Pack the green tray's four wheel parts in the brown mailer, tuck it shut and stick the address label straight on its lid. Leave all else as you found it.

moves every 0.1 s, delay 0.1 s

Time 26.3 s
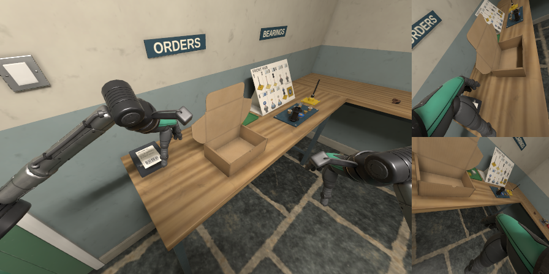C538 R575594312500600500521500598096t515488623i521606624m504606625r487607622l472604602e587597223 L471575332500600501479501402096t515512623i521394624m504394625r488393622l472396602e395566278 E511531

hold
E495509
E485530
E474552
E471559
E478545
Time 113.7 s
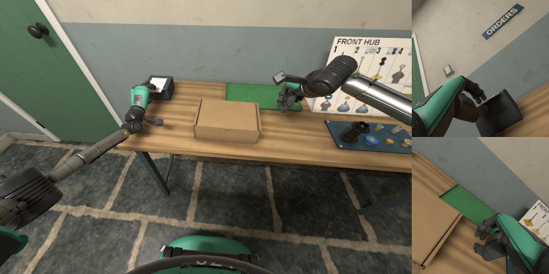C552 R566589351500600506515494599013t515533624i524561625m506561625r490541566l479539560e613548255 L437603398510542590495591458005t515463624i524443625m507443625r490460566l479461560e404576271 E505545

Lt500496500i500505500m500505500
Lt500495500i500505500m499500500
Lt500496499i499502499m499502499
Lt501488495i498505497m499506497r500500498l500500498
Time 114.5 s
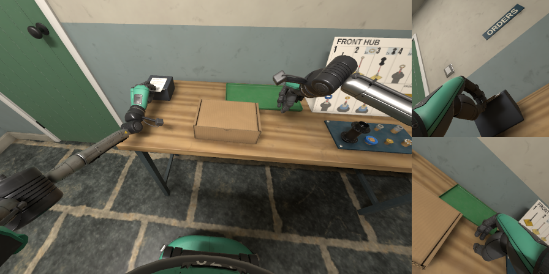C552 R565589351500600506515494599013t515533624i524561625m506561625r490541566l479539560e613548255 L437602399510542590495591459000t516458623i523446625m508446625r490460563l479461557e404576271 E505545

Li498510496r500500497
L500500500r500500497l500500498
L500497499r500500497l500500498
L500493499
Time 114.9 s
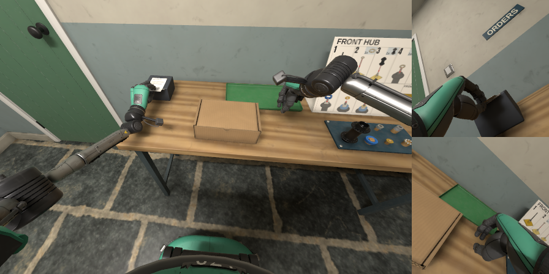C552 R565589351500600506515494599013t515533624i524561625m506561625r490541566l479539560e613548255 L437602399510542590495591458000t515458623i523446625m508446625r491460559l479460554e404576270 E505545

L500488498
L500482496r499499498l500499498
L499476493
L500471491
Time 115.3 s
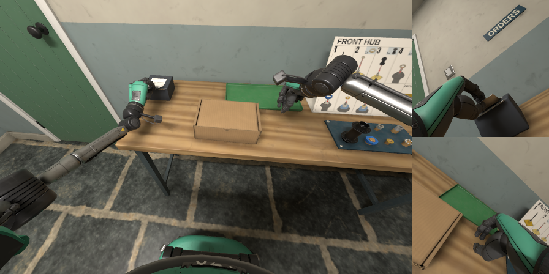C552 R565589351500600506515494599013t515533624i524561625m506561625r490541566l479539560e613548255 L437595397510542590495591458000t515457623i523447625m508447624r490459557l479459551e401575268 E505545

L501468488r500498499l500499499
L506469484
L513473481e486495488
L523479480
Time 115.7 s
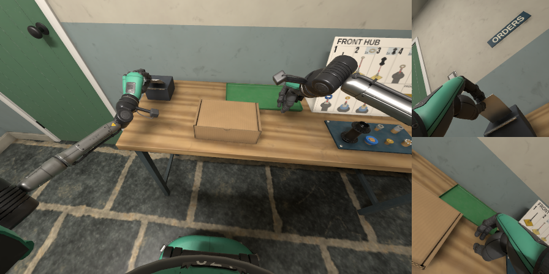C552 R566589351500600506515494599013t515533624i524561625m506561625r490541566l479539560e613548254 L439584391510543590495590458000t515457623i523447625m508447624r490457556l478458550e395574263 E505545

L531486480500501500500
L539492480
L543495480
L545496480501501500500
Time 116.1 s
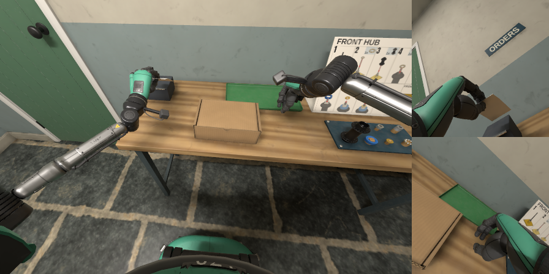C552 R566589351500600505515494599013t515533624i524561625m506561625r490541566l479539560e613548255 L454579383510543590495590458000t515457623i523447625m508447624r490457556l478458550e396576261 E505545

L544497480e513509503
L544496480
L544496480500501500500
L544498479
